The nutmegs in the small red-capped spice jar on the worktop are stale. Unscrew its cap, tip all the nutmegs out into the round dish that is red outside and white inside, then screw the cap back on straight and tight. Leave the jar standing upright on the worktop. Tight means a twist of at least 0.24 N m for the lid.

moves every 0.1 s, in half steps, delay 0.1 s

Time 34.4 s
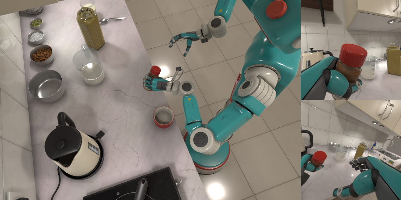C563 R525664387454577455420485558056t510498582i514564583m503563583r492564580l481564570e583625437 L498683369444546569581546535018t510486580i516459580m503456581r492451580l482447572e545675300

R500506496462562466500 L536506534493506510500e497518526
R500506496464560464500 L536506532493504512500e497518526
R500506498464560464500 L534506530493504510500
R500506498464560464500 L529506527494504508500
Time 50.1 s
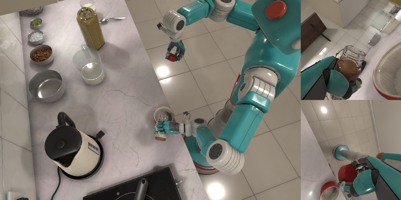C563 R519671384461582459576554537033t510511582i513553583m502554583r492546580l482548572e563637415 L506705322430571501571570497014t511485580i514461580m503462581r492456579l482450572e554658283

L498498502450504509500
L498498502438504511500
Rt499522494i500485497m501493499 L500494508433502513500
L503490512431502514500
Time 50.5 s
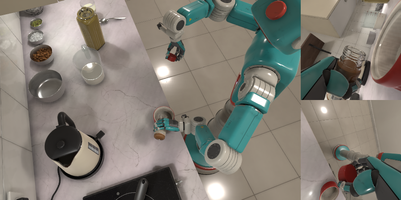C563 R519671384461582459576554537033t510511582i514553583m502554583r492546580l482548572e563637415 L505705322425561476566568467014t511485579i514461580m503462581r492456579l482450572e554661284

L505486514431502514500
L507482516431500514500
L509482522431500514500
L509482526432500511500
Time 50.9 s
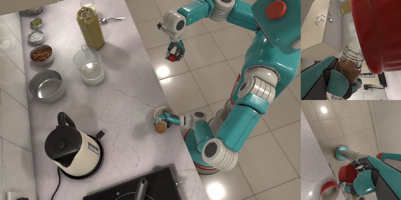C563 R519671384461582459576554537033t508511582i515553583m503554583r492547580l482548572e563637415 L505702324419534451559549436013t511485579i514461580m503462581r492456579l482450572e553666287

Rt503522494i498486497 L507484524442500511500
L505486518458500508500
L504492510476500505500
hold
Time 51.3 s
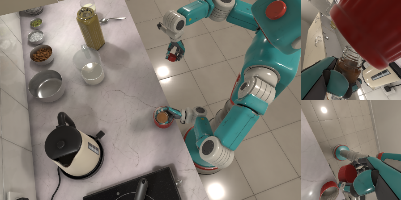C563 R519671384461582459576554537033t509511582i514553583m503554583r492547580l482548572e563637415 L506698328418508443557526422013t511485579i514461580m503462581r492456579l482450572e552670290

hold
hold
hold
hold
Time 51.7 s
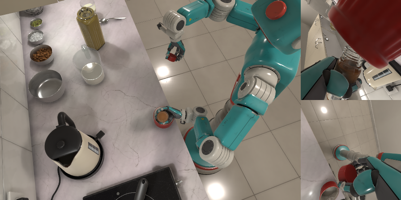C563 R519671384461582459576554537033t509511582i514553583m503554583r492547580l482548572e563637415 L506698328418507443556525421013t511485579i514461580m503462581r492456579l482450572e552671290

hold
hold
L502504492524500495500
L499510480552500489500
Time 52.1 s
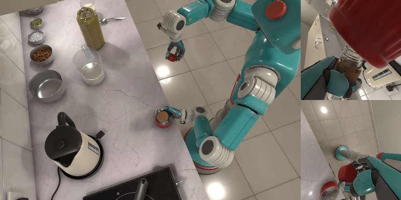C563 R519671384461582459576554537033t509511582i514553583m503554583r492547580l482548572e563637415 L506698328418508443557526422013t511485579i514461580m503462581r492456579l482450572e552671290

L499516474575500484500
Rt503522494 L499520472591500481500
L499518476599500481500
L499514482601500481500
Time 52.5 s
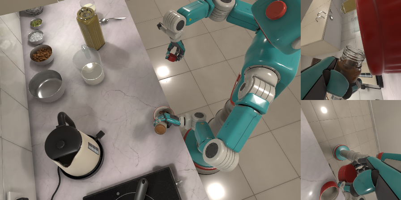C563 R519671384461582459576554537033t510511582i514553583m503554583r492546580l482548572e563637415 L505704323421548461562559448013t511485579i514461580m503462581r492456579l482450572e554666286

L502506492601500481500
L504498500599500481500
L507490512599500481500
L507484520597500483500
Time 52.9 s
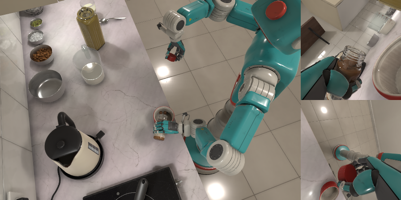C563 R519671384461582459576554537033t511511582i514553583m503553583r492546580l482548572e563637415 L505705323431572508572570498013t511485579i514461580m503462581r492456579l482450572e555658283

L507482522583500486500
Rt500523493r501500500 L507482520563500487500
L505488512536500492500
L504494504510500497500
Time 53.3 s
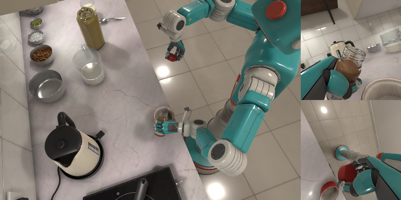C563 R519671384461582459576554537033t511511582i514553583m503553583r492546580l482548572e563637415 L506702328438564546579553533013t511485579i514461580m503462581r492456579l482450572e555655282

L504500496484502499500
Rt500522494m500493498r501498500 L502506492462506498500
L501510486444510495500
L503512484429512492500
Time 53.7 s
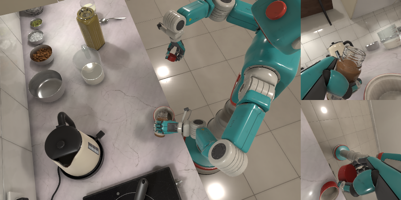C563 R519671384461582459576554537033t510511582i514553583m503554583r492547580l482548572e563637415 L506703327440569540580555525013t511485579i514461580m503462581r492456579l482450572e555654282

L503512484423510492500
L503510488424508494500
Rr501500500 L504506492422504496500
L504500498422502498500
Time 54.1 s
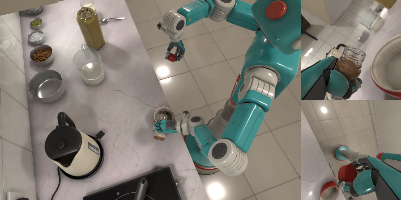C563 R519671384461582459576554537033t510511582i514553583m503554583r492546580l482548572e563637415 L506706322446584495584553485013t511485579i514461580m503462581r492456579l482450572e554652282

L504494504422502504500e489542517
Rr501498499 L504488510423502512500
L505484514425504520500
L507482518427508524500
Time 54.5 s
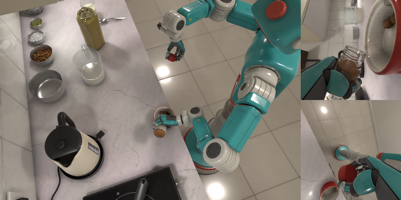C563 R518671384461582459576554537033t510511582i514553583m503554583r492546580l482548572e563637415 L506705322442565451581540457013t511485579i514461580m503462581r492456579l482450572e552661285

L507478524431518529500e491534522
L505478526440526535500
L503482524449526531500
L505488518461520522500
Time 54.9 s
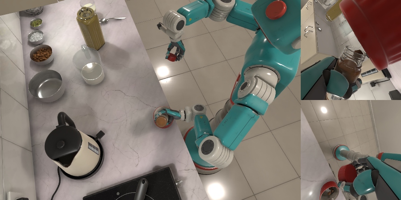C563 R519671384461582459576554537033t510511582i514553583m503554582r492546580l482548572e563637415 L506700326423522439564530429013t511485579i514461580m503462581r492457579l482450572e551669289

L504492510479512513500
hold
hold
hold
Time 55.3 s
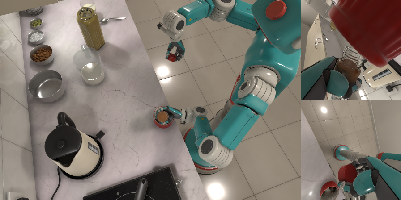C563 R519671384461582459576554537033t510511582i514553583m503554582r492546580l482548572e563637415 L506698328418507443557524421013t511485579i514461580m503462581r492457579l482450572e551670290

hold
L502496494518500497500
L501496486538500494500
L499496480554500489500
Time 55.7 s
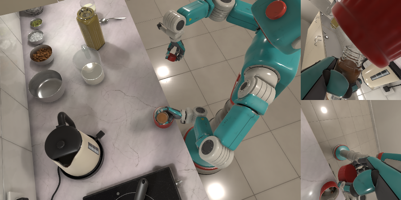C563 R518671384461582459576554537033t510511582i514553583m503554582r492546580l482548572e563637415 L506698327418514444557530424013t511485579i514461580m503462581r492457579l482450572e552669289

L499494476563500487500
L499490478569500486500
L499488484569500486500
L501486488569500486500
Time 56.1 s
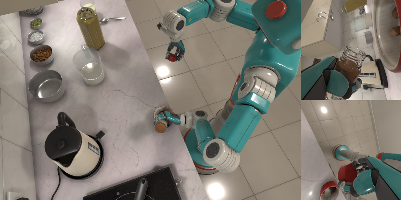C563 R519671384461582459576554537033t510511582i514553583m503554582r492546580l482548572e563637415 L505698323421545459561557445013t511485579i514461580m503462581r492457579l482450572e553662285

L501482490572500488500
L502478496571500486500
L502478506569500486500
L504480536568506491500
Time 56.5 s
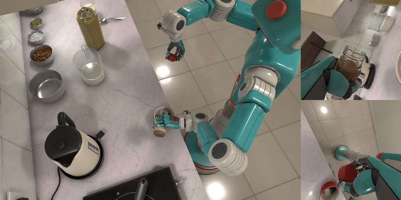C563 R519671384461582459576554537033t510511582i514553583m503554582r492546580l482548572e563637415 L504695322427568489568570479013t511485579i514461580m503462581r492457579l482450572e554652282

L506484570564512493500
L505486596558518495500
L505490608550520499500
L506490612546520502500e476574541
